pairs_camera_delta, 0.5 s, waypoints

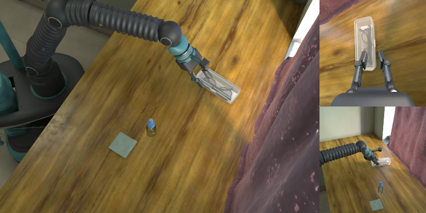R 158 -96 1252, 55 57 61, -63 76 -16, 30. Camera 1098, 1 -49 -87

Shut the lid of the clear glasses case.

position x=-32 y=-44 z=-60 rotation rx=+0.0 ry=+0.1 rz=+0.3 grip=+47
